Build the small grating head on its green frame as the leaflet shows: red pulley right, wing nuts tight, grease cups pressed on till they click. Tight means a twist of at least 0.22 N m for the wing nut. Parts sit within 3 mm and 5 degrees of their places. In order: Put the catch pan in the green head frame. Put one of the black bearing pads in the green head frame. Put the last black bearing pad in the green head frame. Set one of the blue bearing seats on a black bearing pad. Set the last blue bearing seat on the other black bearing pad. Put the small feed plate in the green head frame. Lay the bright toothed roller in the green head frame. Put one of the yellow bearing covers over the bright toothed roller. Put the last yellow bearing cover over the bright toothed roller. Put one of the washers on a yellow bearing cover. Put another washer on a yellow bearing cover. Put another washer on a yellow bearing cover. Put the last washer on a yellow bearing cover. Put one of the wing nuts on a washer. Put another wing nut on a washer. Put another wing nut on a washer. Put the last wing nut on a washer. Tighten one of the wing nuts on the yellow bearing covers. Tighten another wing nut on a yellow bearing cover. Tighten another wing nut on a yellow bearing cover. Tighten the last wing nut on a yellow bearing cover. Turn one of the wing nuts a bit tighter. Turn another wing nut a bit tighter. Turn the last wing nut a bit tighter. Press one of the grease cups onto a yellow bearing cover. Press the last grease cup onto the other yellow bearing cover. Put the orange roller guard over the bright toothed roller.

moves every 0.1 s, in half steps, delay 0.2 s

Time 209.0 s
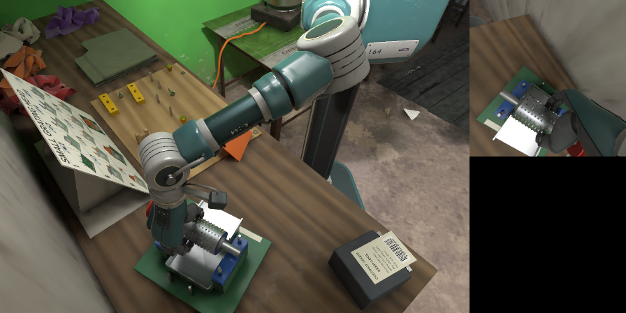C550 R476654329527587542457550425049t515515624i523578625m506578625r490542556l478541551e540575367

R502504502
R502504502500500498500
R502502502
R502500502
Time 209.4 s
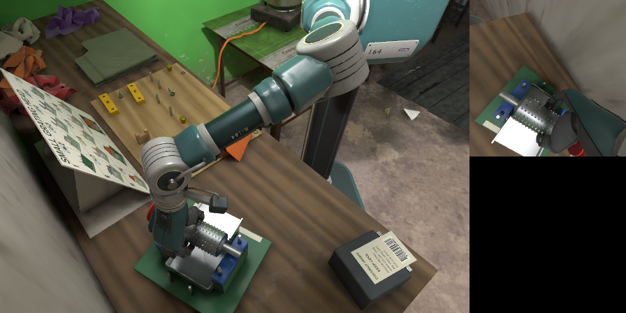C550 R476656329527587542457550425049t514515624i523578625m506579625r490543556l478541551e540577367

R502498502
R502498502
R502500502
R502502502
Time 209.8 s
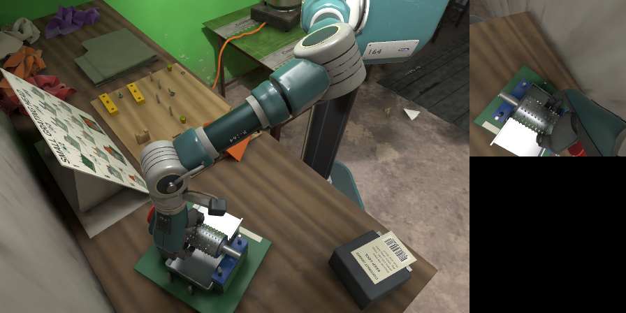C550 R476658329527586542457550425049t513515624i523578625m506579625r490543556l478541551e539578367

R502502504t504535490m500480494
R502502502
R502502502
R502504502
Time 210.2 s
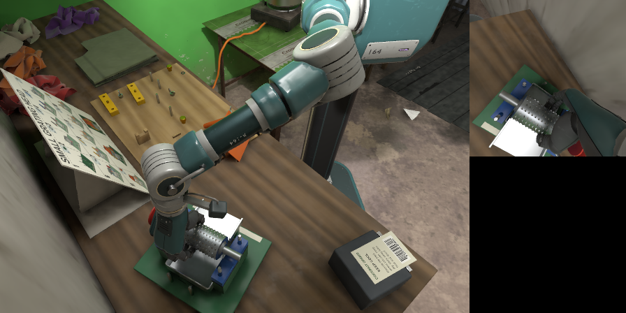C550 R476660329527586543457551425049t514515624i523578625m506579625r490543556l478541551e539579367

R500504502
R500504502
R502504502
R502504504
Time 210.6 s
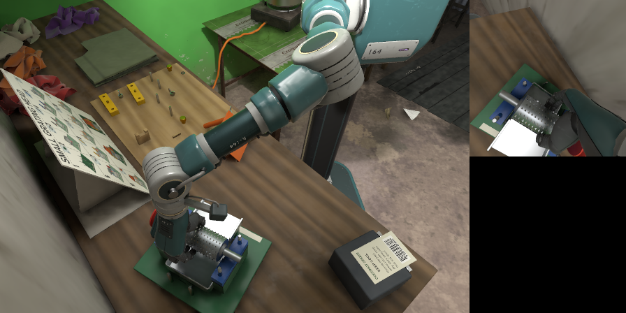C550 R476662329527586542457551425049t514515624i524578625m507579625r490543556l478541551e538580366

R502504504
R502502502
R502500502
R502498502e488502502
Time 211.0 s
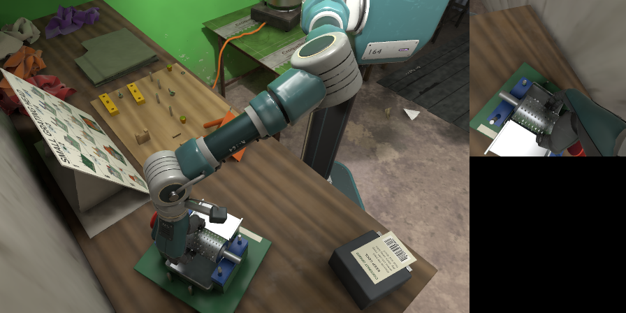C550 R476665329527586543457551425049t514515624i524578625m507579625r490543556l478541551e538582366

hold
R502496502
hold
R502498500
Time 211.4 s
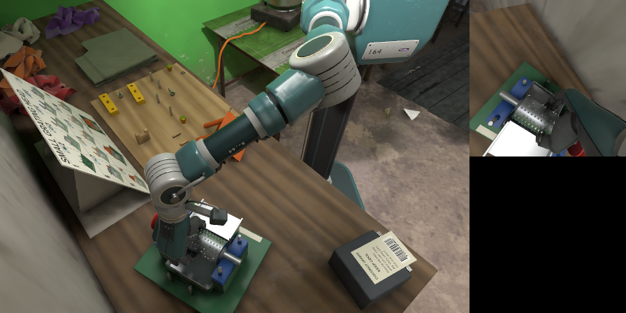C550 R476666329527586542457551425049t515515624i523578625m507578625r490543556l478541551e538581366

hold
R502496502
hold
R502494502
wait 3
R502492502
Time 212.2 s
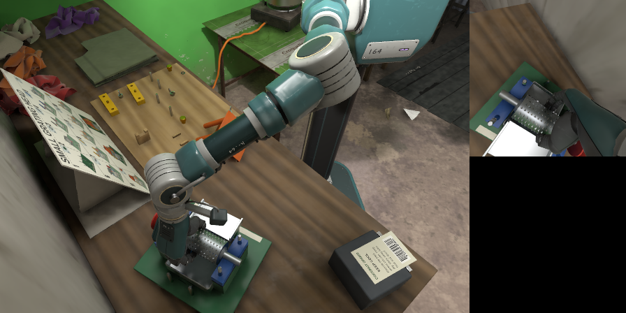C550 R476666329527586543457550425049t515515624i523578625m507578625r490543556l478541551e537582366

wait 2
Rt504536490
hold
R502498504t502519497i499490499m500490498
Rt499500500i500499500m500499500
Rt499499500i500501500m500501500
Rt500499500i500501500m500501500
Rt500499500i500502500m500502500
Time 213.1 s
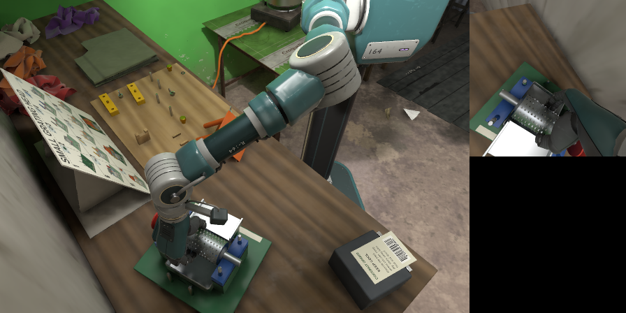C550 R476666329527586542457550425051t515514625i524580625m507580626r490543556l478541551e538582366

Rt500498500i500502500m500502500
Rt500491500i500508500m500508500r500498503l500500502
Rt500492500i500509500m500508500r500497504l500499503
Rt500495500i500506500m500505500r500498506l501498506
Ri500500499m500500499l500499503
R502494502t500501500i500498500r500500503
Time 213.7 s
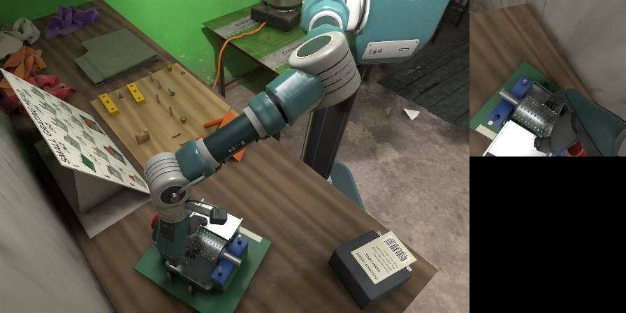C550 R476666329527586542457550425066t515506625i524588625m507587626r490541558l478541552e537582366

R502490502r500500502l500500502
R502472500r500500502
R504450502r500500502
R504438504r500500502l500500502
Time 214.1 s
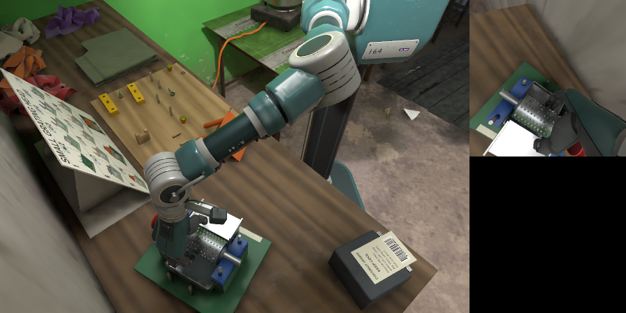C550 R476665329527586542457550425067t515506625i524588625m507587625r490540563l478540556e537581366

R504442504
R502460502
R502482502
Rl501499501
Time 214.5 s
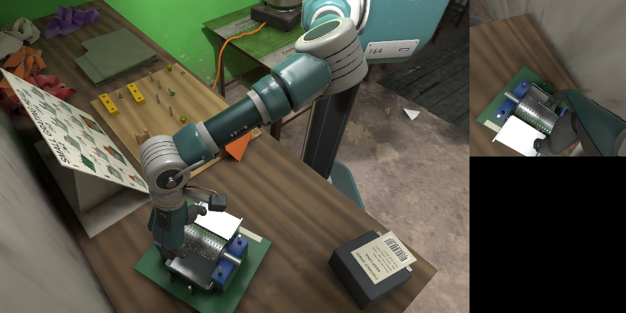C550 R476654329527586542457550425067t515506625i524588625m507587625r490540565l478540559e539575367

hold
R502498502
Ri500501500m499499500
Rt500496500i498505500m499489498
Rt500489500i495512500m498467481
Rt500484499i493515499m499461463
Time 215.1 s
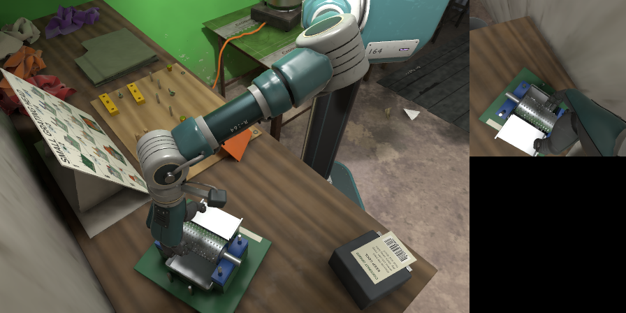C550 R476652329527586542457550425067t515506625i524588625m507587625r490540566l479539560e539575368

Rt500486498i493512498m501470457
Ri496506498m501487471
Rm501496488
Rm500499494
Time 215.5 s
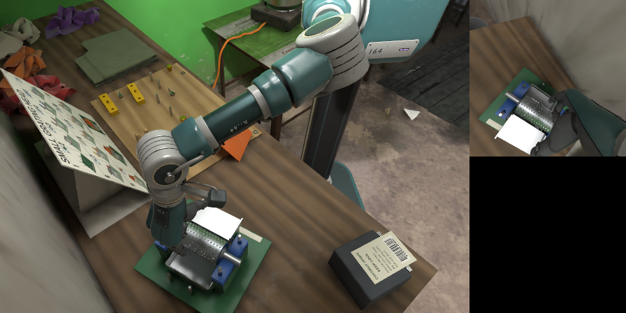C550 R476652329527586542457550425069t515491624i517603625m505547591r490540566l479539560e539575368

Rm500500495
R500496504t500506502i499494502
R489482522498504502500t500513502i499487502
R473464549496512504500t501515500i500483497
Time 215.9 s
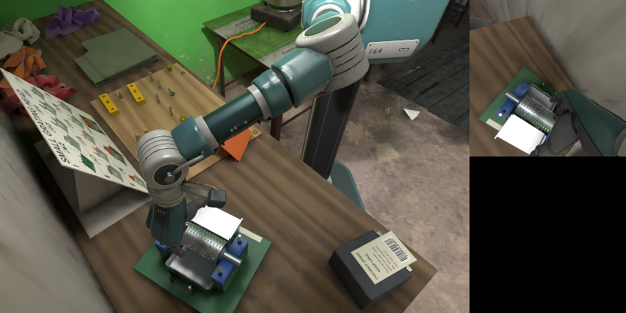C550 R476652329527586542457550425071t515488623i515605624m506543576r490540566l479539560e539575367

R454466581494520504500t500512497
R435480606492524506500t500509492i500491489e467462521
R425496620490530506500t500510486i501490485
R425502622492532508500t501510485i501489487
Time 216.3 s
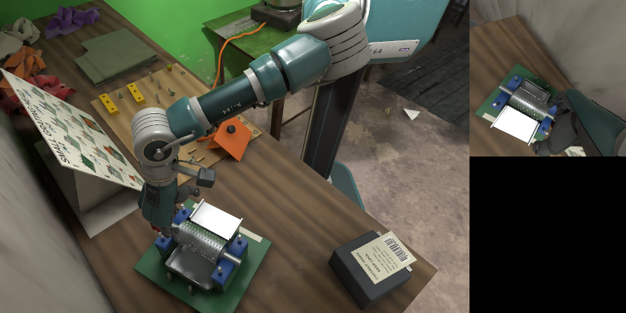C550 R470647338529588538450548427047t515503624i515588622m506543574r490540566l479539560e539569369

R427504622492534510500t501511489i501489493
R427506622492538510500t501512495i501490499
R427510622492540512500t501510498i501489500
R427512622494540512500t501510500i501495500e435498530
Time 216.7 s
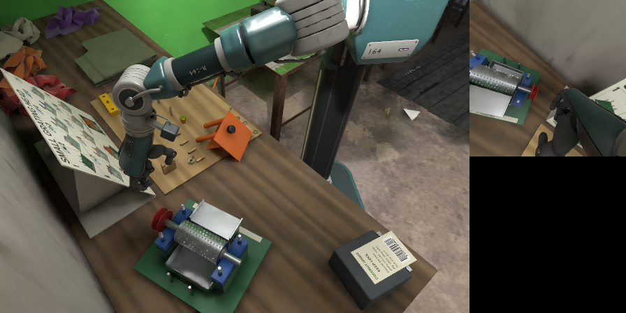C550 R453647363531592525432540438029t516516608i516575608m506543574r490540566l479539560e529563374

R429512620494540514500t500505500i500499499
R429512620494540514500t500501499i501495498m500500499r500500499l500501499
R429514620496542516500t500495500i500497500m500500501r500500501l500501500
R429514620498542516500t501500500m500500501
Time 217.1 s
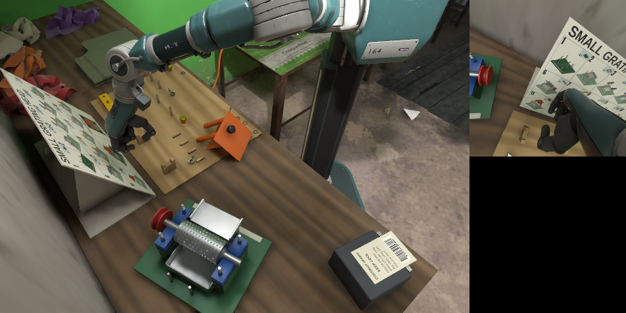C550 R437650389529595510413530460013t517528607i517567608m506543574r490540566l479539560e516561381

R429516620498542516500t500501500i500499500m500500501r500500501
R429518618498540516500t501510497i502492497m500500498r500500498l500500498
R429518618500540514500t500503500i500501500m500501500r500500499l500499500
R431520618502538514500i499502501
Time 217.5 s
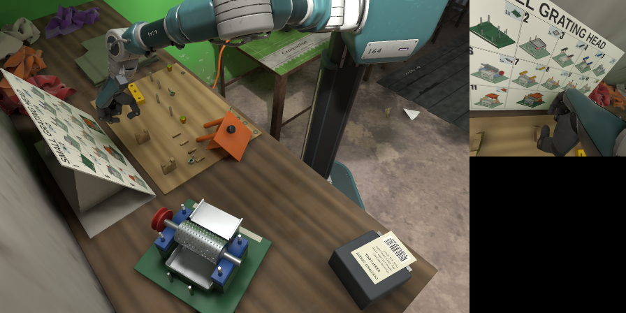C550 R421654414520598500403520489012t517527607i518564608m506543574r490540566l479540560e502566388

R431522618504536514500m500500501r500500501
R431526616504534514500
R431536614504532512500
R435546608504530512500
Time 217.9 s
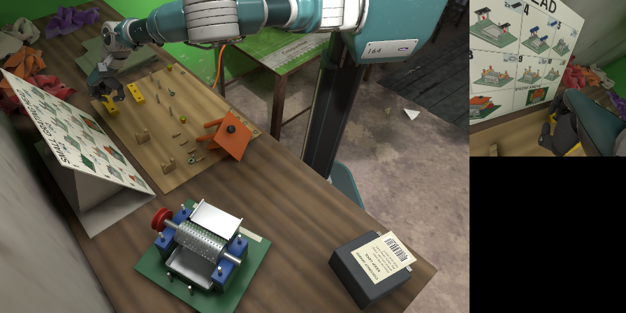C550 R404659439510599497402510517009t517530607i518564608m506544574r490540566l479539559e488575399

R452556579502522510500
R473560545502514508500
R490542516502508504500
R500516502
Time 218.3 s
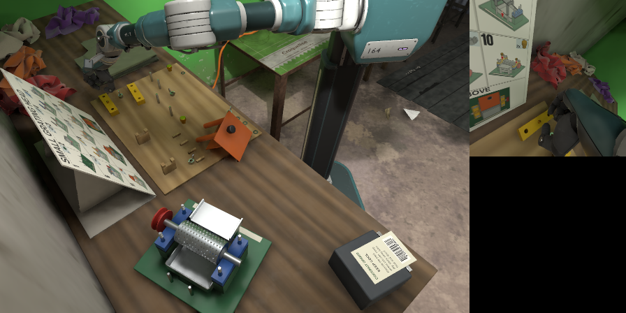C550 R390669461502600498407503537009t517530607i518564608m506543574r490540566l479539560e476586413

hold
hold
hold
hold
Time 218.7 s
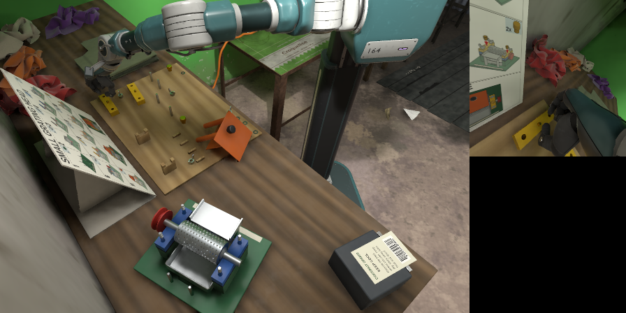C550 R389674463501600499409501541009t517530607i518564608m506543574r490540566l479539560e475589417

hold
R504500500
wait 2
R504498500
hold
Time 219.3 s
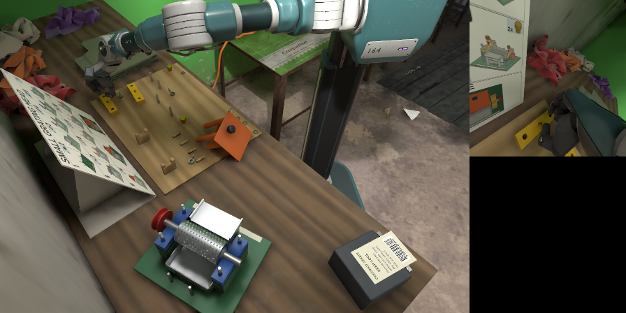C550 R389674463501600499409501541009t517530607i518564608m506543574r490540566l479539560e475589417

R506500500
R506504502
R506508502
R504510502500500502500
R504510502
R506510502
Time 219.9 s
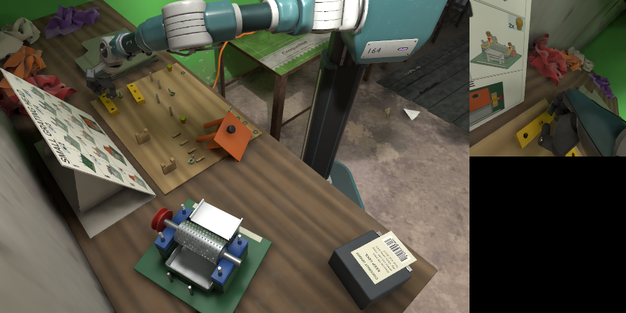C550 R389676463501600499409501541009t517530607i518564608m506543574r490540566l479539560e475589417

R506510502
R506510502500502500500
R504510502
R504510502
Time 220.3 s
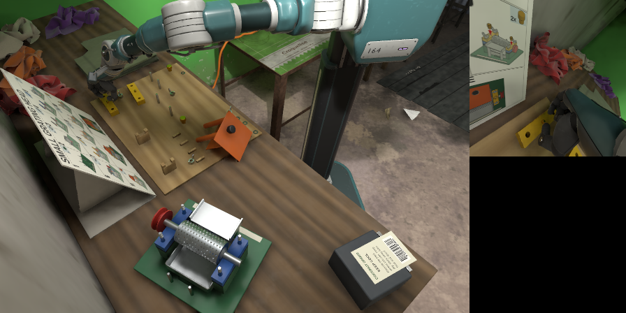C550 R389678463500600499409500541009t517530607i518564608m506543574r490540566l479539560e474589418

R504510502
R504508500
R506506500
R506504500
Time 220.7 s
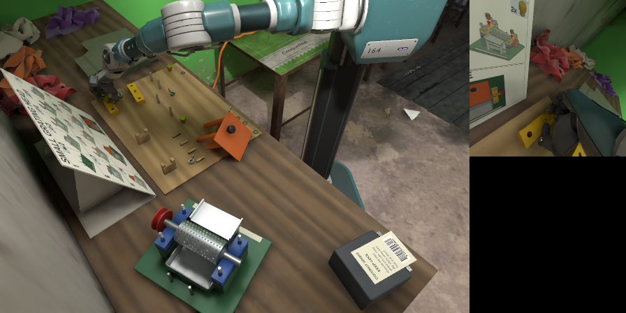C550 R389681463500600499409500541009t517530607i518564608m506543574r490540566l479539560e474590419

R504504502
R504502502
R504502502
hold
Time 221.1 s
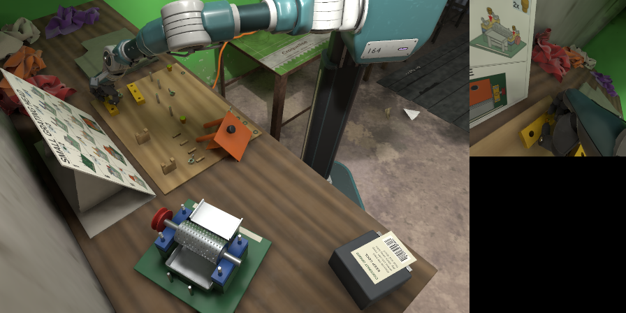C550 R389682463500600499409500541009t517530607i518564608m506543574r490540566l479539560e474591419

hold
hold
hold
R506500502
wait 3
